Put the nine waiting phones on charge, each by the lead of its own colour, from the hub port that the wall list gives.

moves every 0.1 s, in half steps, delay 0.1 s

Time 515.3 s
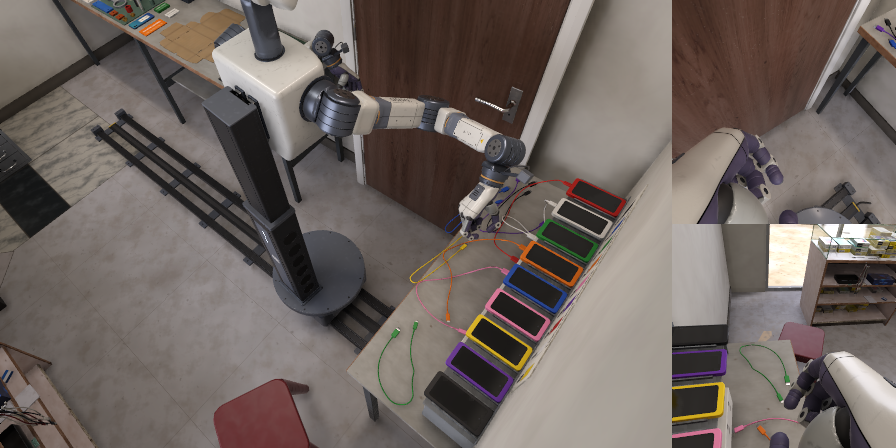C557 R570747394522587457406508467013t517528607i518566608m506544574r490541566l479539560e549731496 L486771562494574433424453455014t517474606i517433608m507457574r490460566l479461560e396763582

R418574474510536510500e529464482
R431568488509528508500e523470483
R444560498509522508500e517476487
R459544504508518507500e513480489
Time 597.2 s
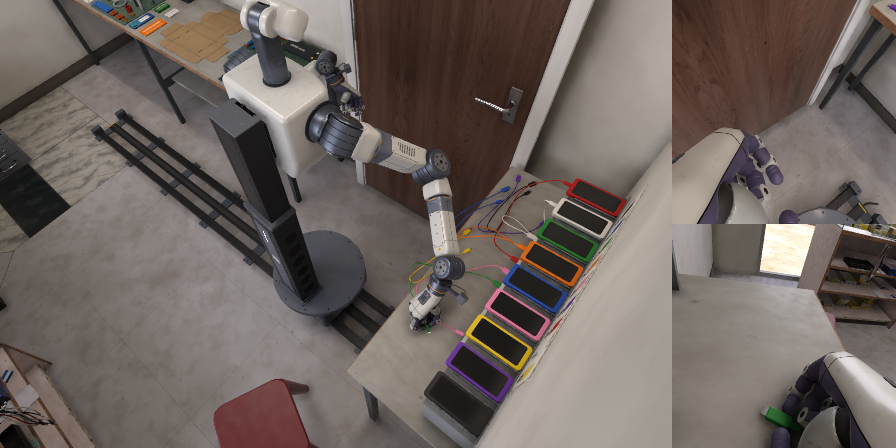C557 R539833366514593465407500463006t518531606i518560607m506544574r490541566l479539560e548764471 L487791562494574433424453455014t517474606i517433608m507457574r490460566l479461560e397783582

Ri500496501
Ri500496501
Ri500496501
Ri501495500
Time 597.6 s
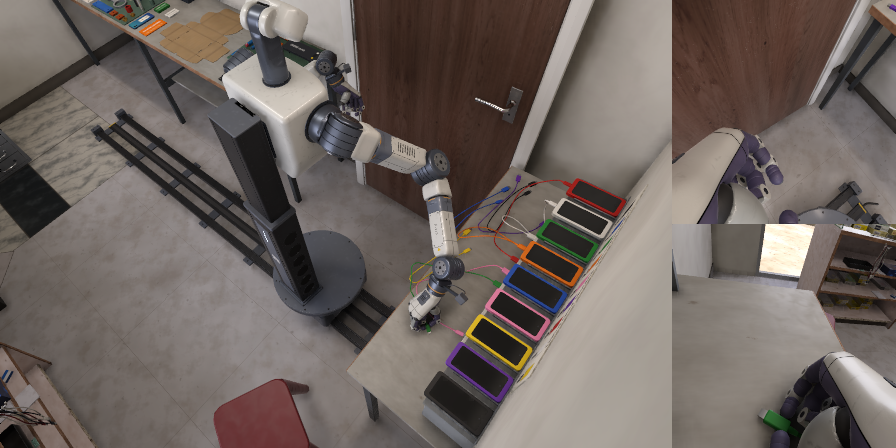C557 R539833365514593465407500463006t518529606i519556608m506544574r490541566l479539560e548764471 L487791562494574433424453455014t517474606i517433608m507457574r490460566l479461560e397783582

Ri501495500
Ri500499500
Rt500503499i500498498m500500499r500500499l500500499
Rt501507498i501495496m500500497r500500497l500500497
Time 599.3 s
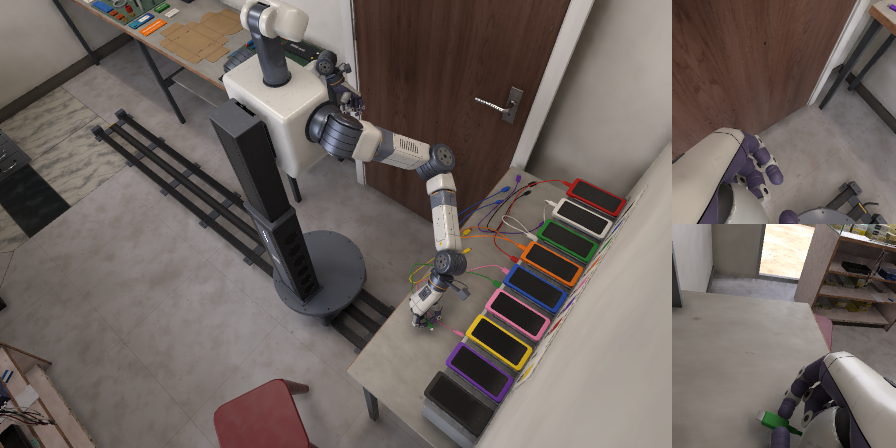C557 R539825366514593465407500463002t518532607i520555609m507544564r490542557l479541552e552760473 L487791562494574433424453455014t517474606i517433608m507457574r490460566l479461560e397783582

R493420517
R490396522499498502500
R489394524499496502500t500502498i500493496
R492394526498496503500t500503498
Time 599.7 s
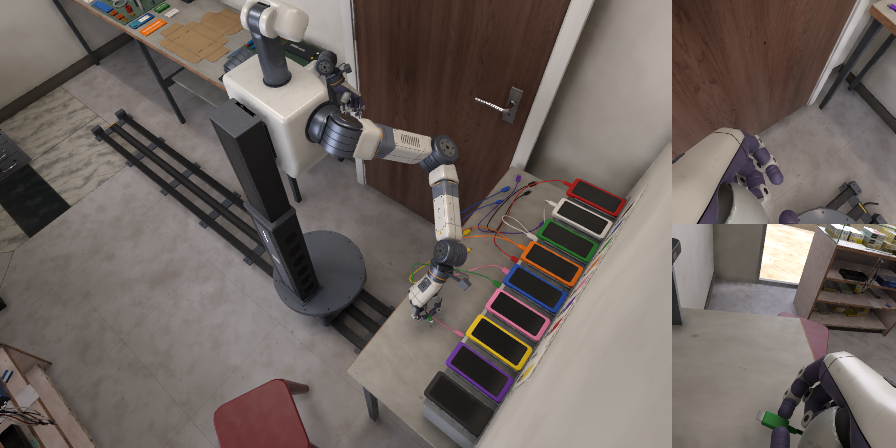C557 R538812368513593465408499462002t518532607i520555609m507544564r490542557l479541552e554754478 L487791562494574433424453455014t517474606i517433608m507457574r490460566l479461560e397783582

R497394529498496503500t500504497i501492495m500501499r500501499e515448538
R509398537498494503500t500505497i502491495l500501499
R521406547498492503500t500506496i502490494
R538420559497490505500m500500499r500501499
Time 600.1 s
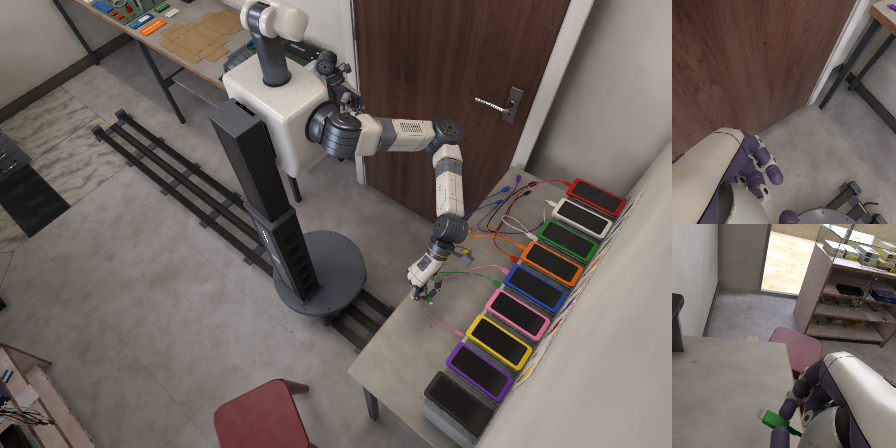C557 R538790375513593464409497458003t518533607i519555609m507545564r490542557l478541552e557744486 L487791562494574433424453455014t517474606i517433608m507457574r490460566l479461560e397783582

R552432567496490507500
R564448574494488506500
R570460575494488506500
R574466577496488507500
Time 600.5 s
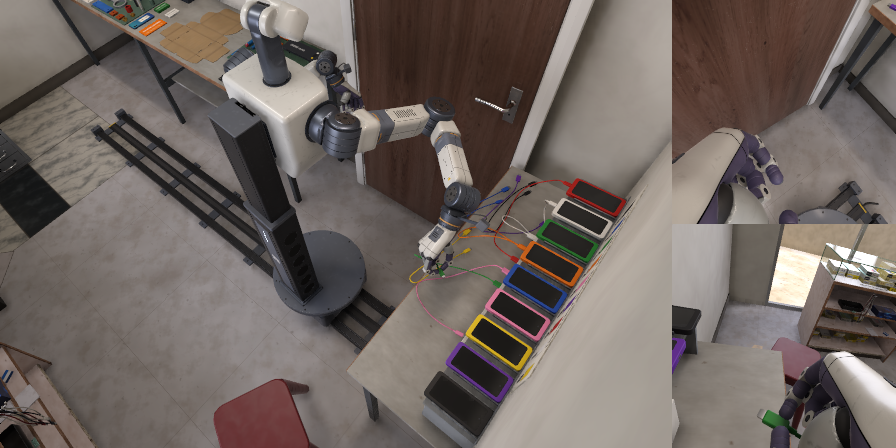C557 R547775388512592463413492452002t518533607i518555609m507545563r490543556l478542551e552738501 L487791562494574433424453455014t517474606i517433608m507457574r490460566l479461560e397783582

R572470576497488505500e463486557
R576474576497486505500e464486551
R576478576498486503500e466490543
R578488577498486503500e468496535
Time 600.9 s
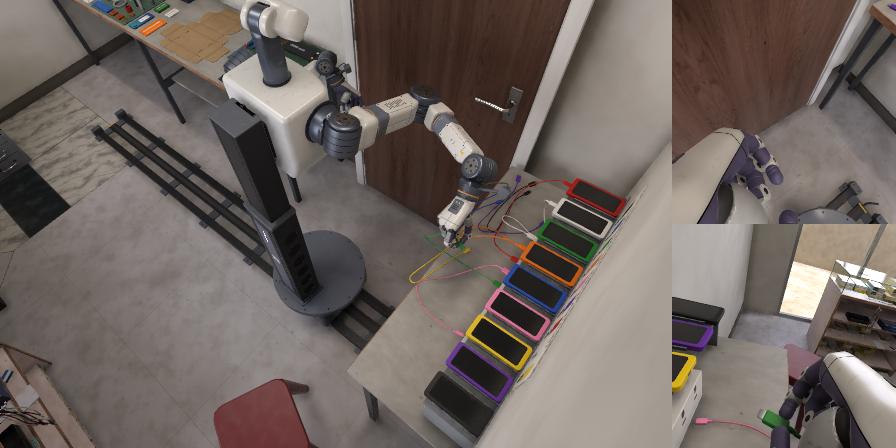C557 R562768404512591461418487444002t518533607i519555609m507545563r490543556l478542551e544736513 L487791562494574433424453455014t517474606i517433608m507457574r490460566l479461560e397783582

R578498577497486501500t500505496e467522521
R579508575501486498500t500502497i502492495e467552504
R577518574502486497500t499501498i501493496e471568490
R578526573504484498500t499502498e478566483
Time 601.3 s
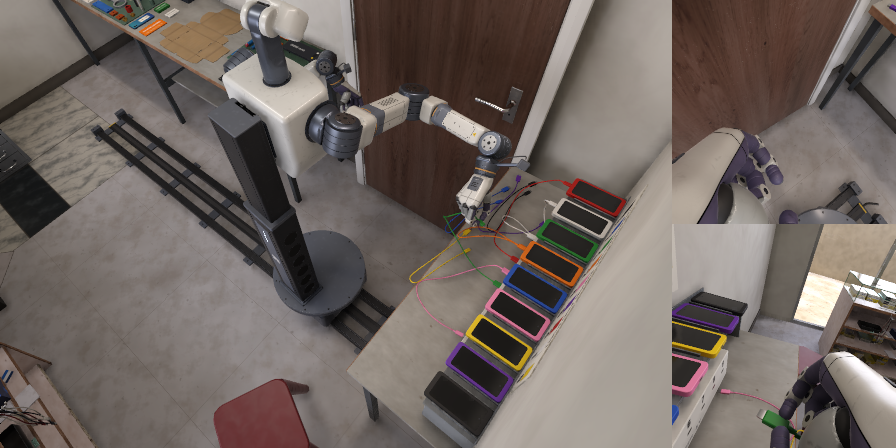C557 R579767421515591461424485437002t518533607i519555609m507545563r490543556l478542551e537740518 L487791562494574433424453455014t517474606i517433608m507457574r490460566l479461560e397783582

R578532573504484498500t500503497i501492495e483562474
R578536570505486496500t500505497i502491495e492558466
R576540564506486494500i502490494e498552460
R577548558506486494500t500506496e505548452
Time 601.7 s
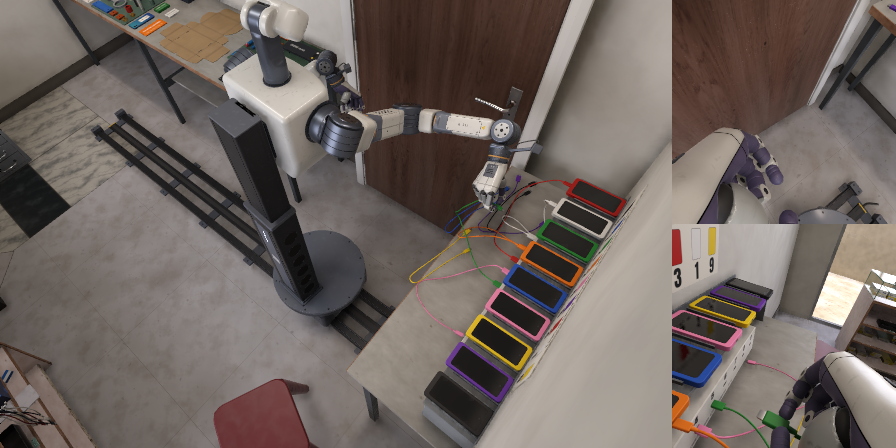C557 R595773436520591464431488429003t518532607i519555609m507545563r490543556l478542551e533753513 L487791562494574433424453455014t517474606i517433608m507457574r490460566l479461560e397783582

R573558549507488492500e510538450
R564576521508492493500e514530451
R553588491508496493500i502489493
R546580471
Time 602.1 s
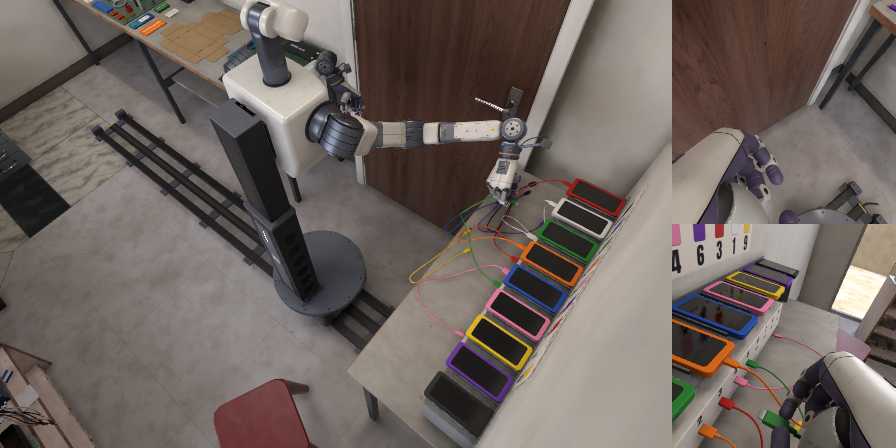C557 R610785447526591469436493423002t518533607i518555609m507545563r490543556l478542551e535761503 L487791562494574433424453455014t517474606i517433608m507457574r490460566l479461560e397783582

R540562467
R525532477
hold
R500500500501498498500t501504497i495491494
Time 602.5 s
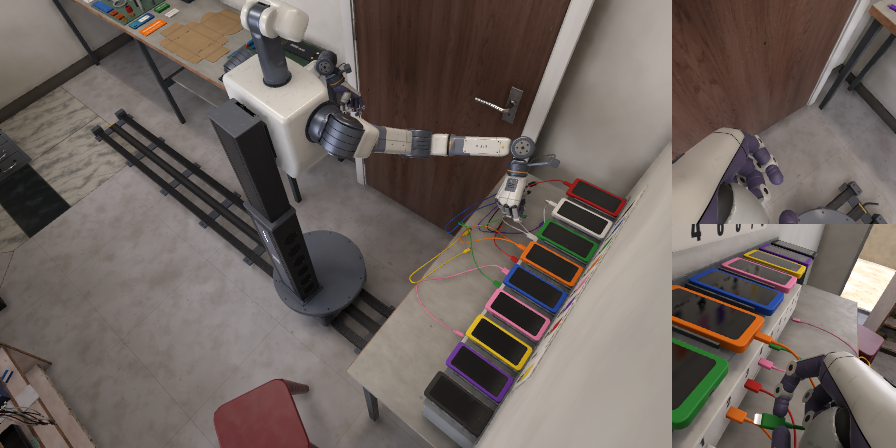C557 R618798441528592471436495423002t517533607i525554610m507545563r490543556l478542551e540763495 L487791562494574433424453455014t517474606i517433608m507457574r490460566l479461560e397783582

Rt501502497i495493495
R500500500t501501498i497494496m500500501
Rr500499501l501499501
Rm500500502
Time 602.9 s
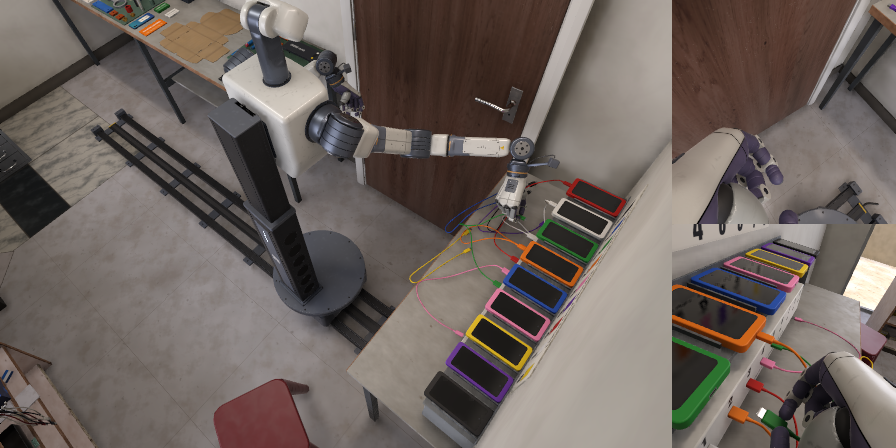C557 R618798441529592472437496423003t518532607i519555609m507545563r490543556l478542551e540763496 L487791562494574433424453455014t517474606i517433608m507457574r490460566l479461560e397783582

hold
hold
R518496485510494510500
R534492469519488523500
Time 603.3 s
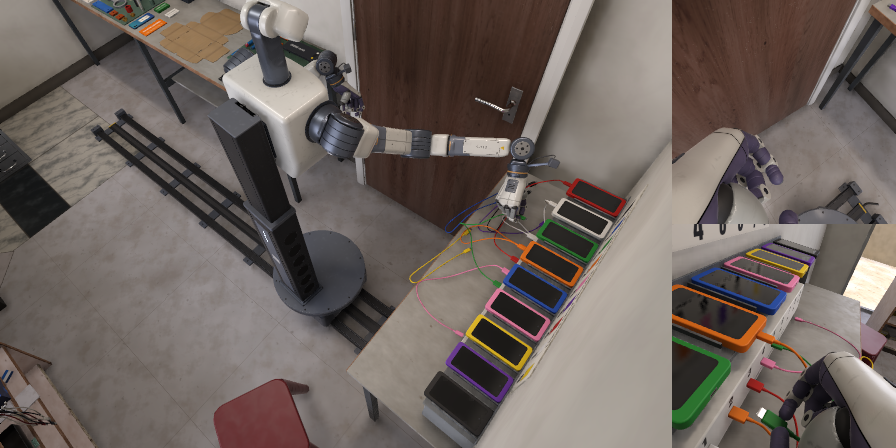C557 R618798441528592473437496422003t518532607i519555609m507545565r490542557l479541552e540763496 L487791562494574433424453455014t517474606i517433608m507457574r490460566l479461560e397783582

R540488458522486526500r500500501
R536492465519486523500i501495497l500500501
R521494480513490514500
hold
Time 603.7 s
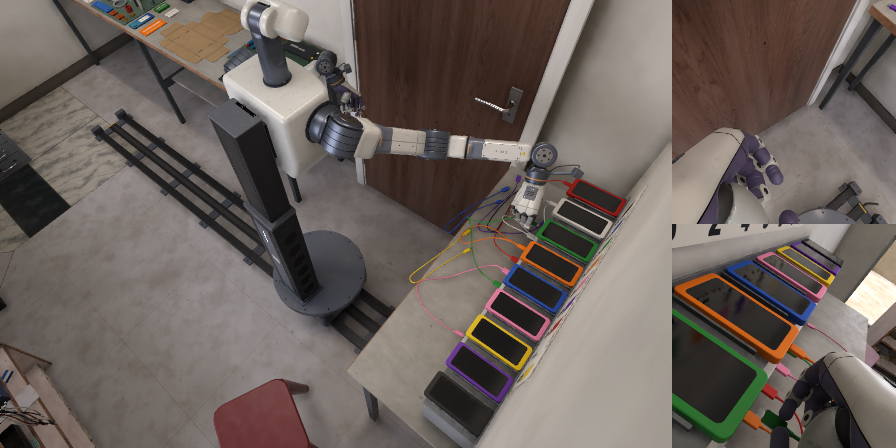C557 R625796434514598488445497416003t518532607i519555609m507545565r490542558l479541552e551754486 L487791562494574433424453455014t517474606i517433608m507457574r490460566l479461560e397783582

hold
hold
hold
R504502498501502498500
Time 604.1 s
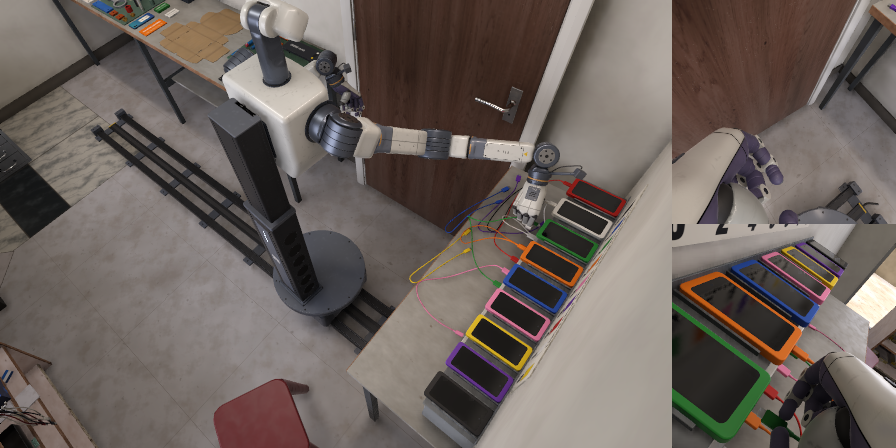C557 R625796435513599489446498416003t518532607i519555609m507545565r490542558l478541553e553753485 L487791562494574433424453455014t517474606i517433608m507457574r490460566l479461560e397783582

R504502498504504498500
R505500496
R505500496500502500500
R505500496
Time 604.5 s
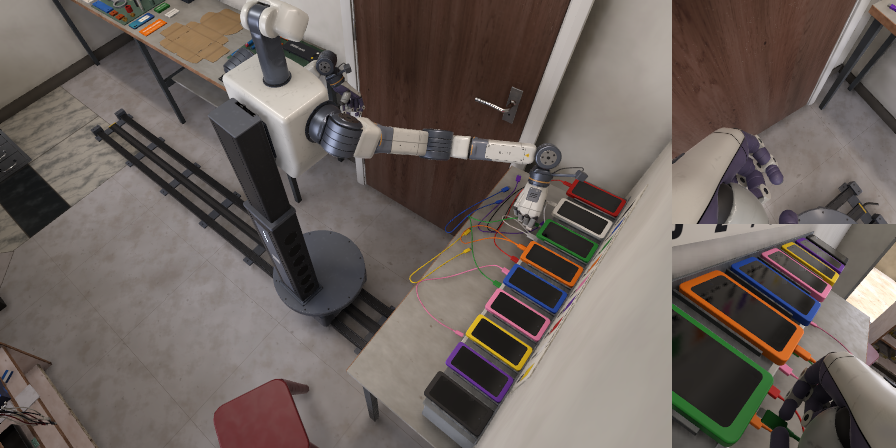C557 R626796434514599490445500417003t518532607i519555609m507545565r490542558l478541553e553752484 L487791562494574433424453455014t517474606i517433608m507457574r490460566l479461560e397783582

R505500496
R505500496t500503497i501494497r500500499
Rt500504497i501493497m500500499l500500499
Rt501505496i502492496r500501498
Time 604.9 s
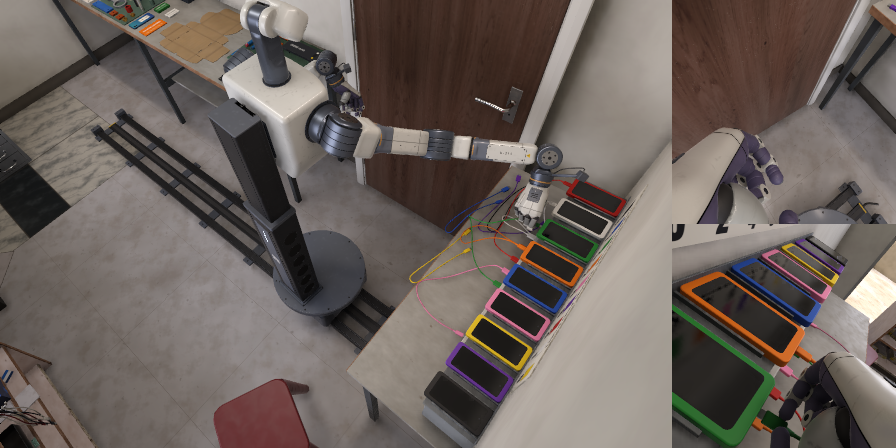C557 R626796434513599490444499417003t518532607i519555609m507545565r490542558l478541553e554752483 L487791562494574433424453455014t517474606i517433608m507457574r490460566l479461560e397783582

Ri502491495l500501499
Rt501505496i502490494m500500499l500501499
Rt501505496
hold
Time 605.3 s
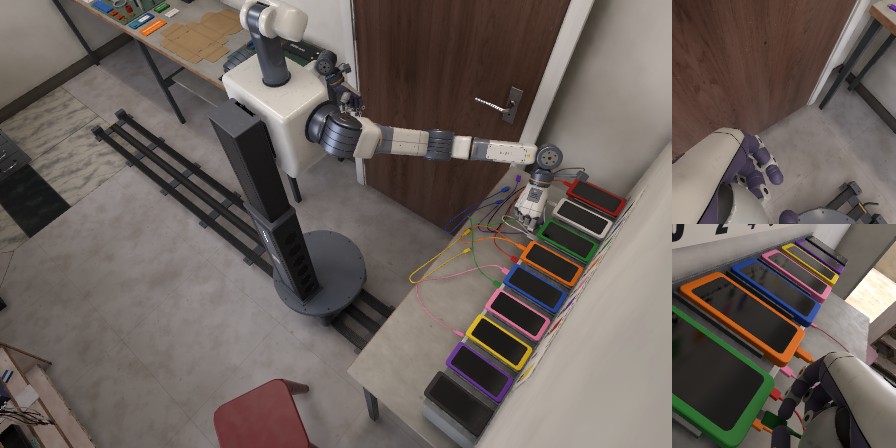C557 R626796433513599490444499417002t518533607i519555610m507545563r490543556l478542551e554752483 L487791562494574433424453455014t517474606i517433608m507457574r490460566l479461560e397783582

hold
hold
hold
R505500496500502500500t502513492i503483488m500500501r500500501l501499501
R506500497500504500500t504523484i506475478
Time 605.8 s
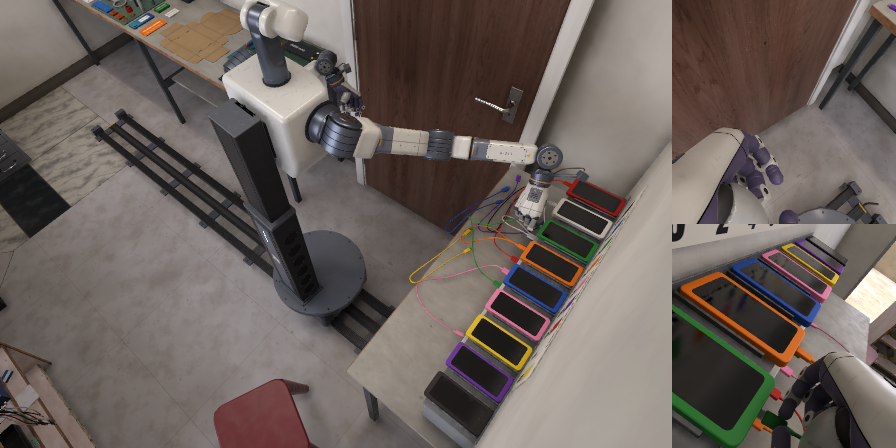C557 R626796434513599490444499417002t518533607i519555610m507545563r490543556l478542551e554752483 L487791562494574433424453455014t517474606i517433608m507457574r490460566l479461560e397783582

R509500496500506500500t504528478i507471472
R510500494500508500500t505528478r500500499l500500499
Rt505530477i508469471m500500499
R509500496t506528478i508468470
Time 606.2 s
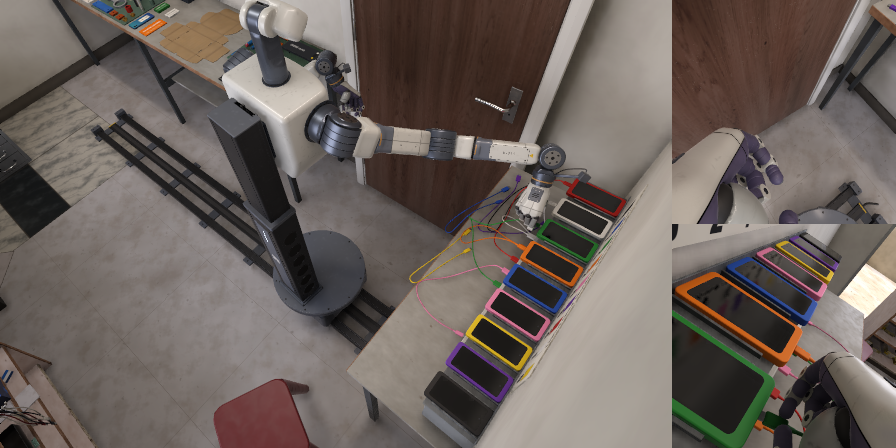C557 R627796433513599489440499420001t516535606i519557610m507545564r490543557l478541552e556750481 L486791562494574433424454455014t517474606i517433608m507457574r490460566l479461560e397783582

Ri509467468
hold
Rt506526480
R506500497500502500500
R510502499497512505500
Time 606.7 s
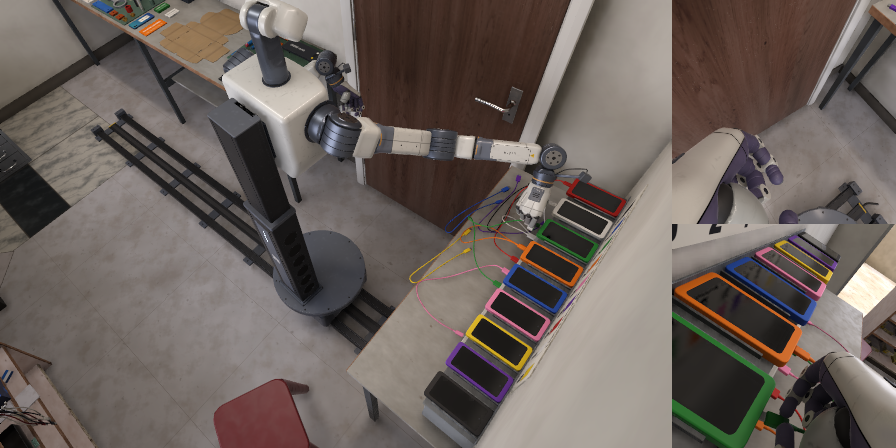C557 R627796433513599489440499420000t516537605i518558611m507545563r490543556l478541551e556750481 L486791562494574433424454455014t517474606i517433608m507457574r490460566l479461560e397783582

R513502501493520512500
R512500500492516509500t507525481i509466467
R510500494
R511502493500502500500t507523483i510465465
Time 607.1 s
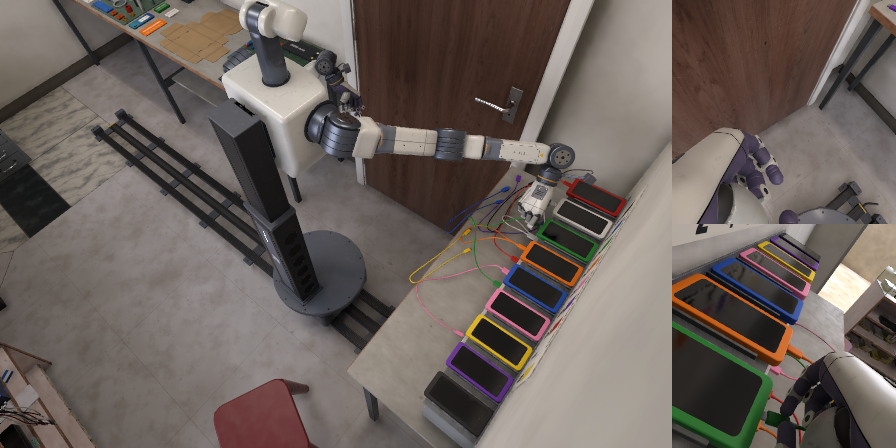C557 R627796434506599484433492426000t515538605i518560611m507545563r490543556l478541551e561743474 L486791562494574433424454455014t517474606i517433608m507457574r490460566l479461560e397783582

hold
R512502491
hold
Rt507523482i510464468
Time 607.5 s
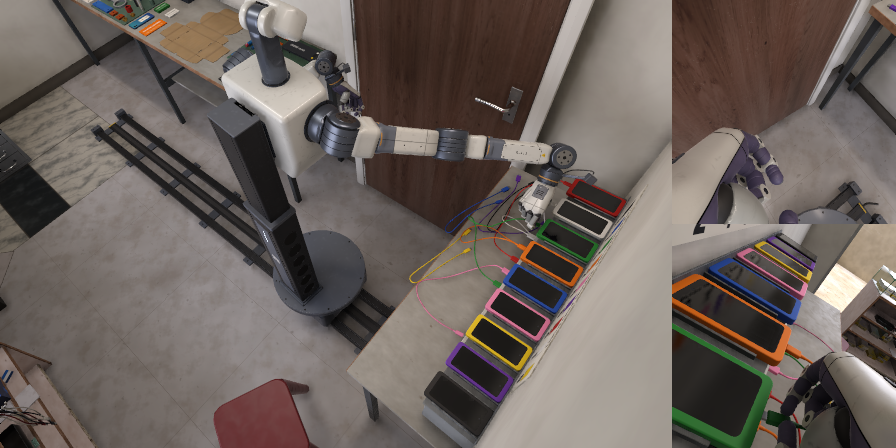C557 R628796434505599484432492427000t515539604i518560611m507545563r490543556l478541551e562742472 L486791562494574433424454455014t517474606i517433608m507457574r490460566l479461560e397783582

R509502492
hold
hold
R513504494498506503500
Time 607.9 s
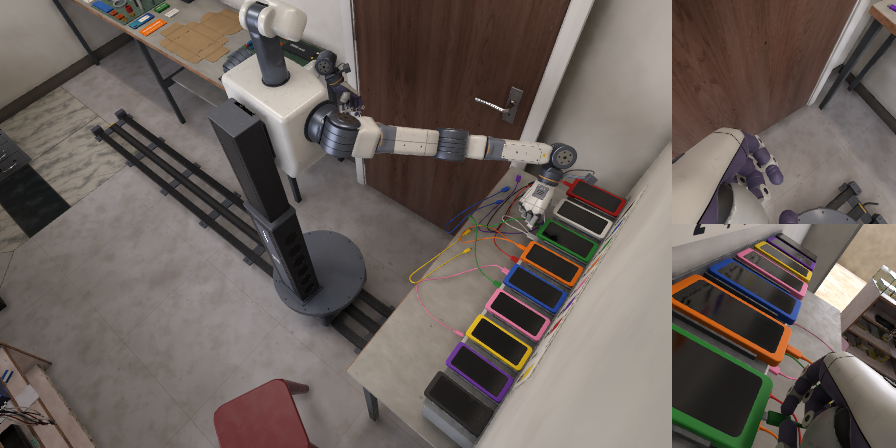C557 R628796434505599484432492427000t515540604i518561611m507545563r490543556l478541551e562742473 L486791562494574433424454455014t517474606i517433608m507457574r490460566l479461560e397783582

R510502494497510505500
R507502492500506504500
hold
R506502494
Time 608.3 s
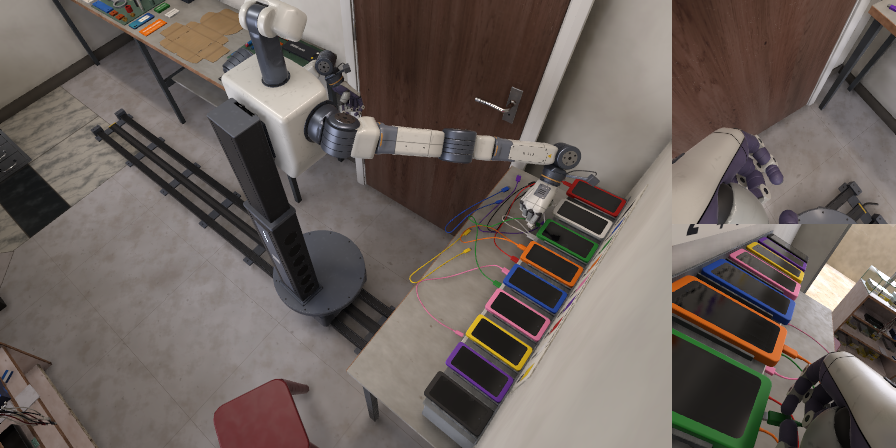C557 R628796434501599483429489430000t514540603i518561611m507545563r490543556l478541551e565734465 L486791562494574433424454455014t517474606i517433608m507457574r490460566l479461560e397783582

hold
hold
R500504493500498500500
R489506496500494500500t507519486i509466472m500500499r499501499l500501500
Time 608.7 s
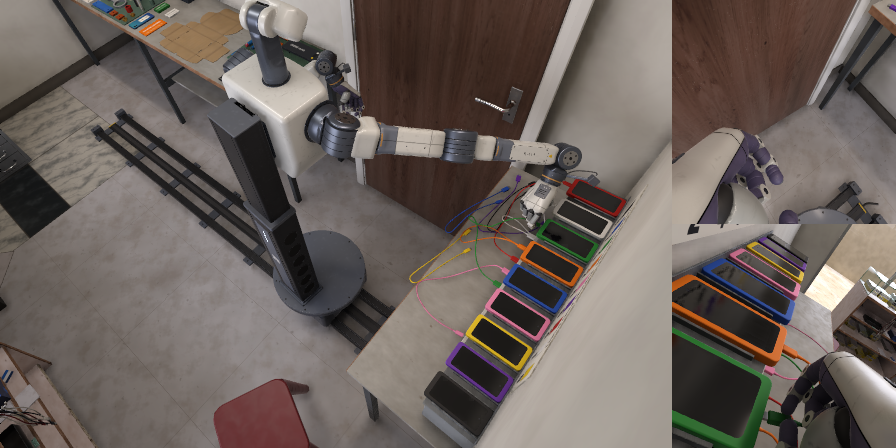C557 R628796434501599483429489430000t515540603i518561611m507545563r490543556l478541551e566734464 L486791562494574433424454455014t517474606i517433608m507457574r490460566l479461560e397783582

R479506497498492499500t506515490i508468477l500501499
R479504500500494500500t504508497i506472480m500501499
R488500500t500497508i503486487m500501498r500501498l500501499
Rt499493510i502491491m500501498r500501498l500501498
